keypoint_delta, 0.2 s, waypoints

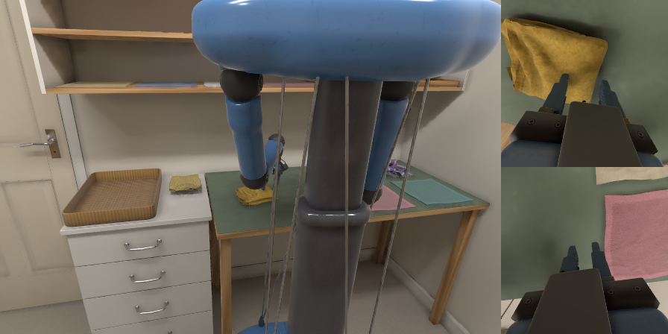R 409 483 1217, -2 97 24, 97 -4 25, 26. L 99 576 1230, -11 99 -4, 93 12 35, 53. Base. Camera 620, 1 36 93, 100 -2 0

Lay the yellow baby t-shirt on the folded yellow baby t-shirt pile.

R500500500 L499512500499499500500499500 B500500500
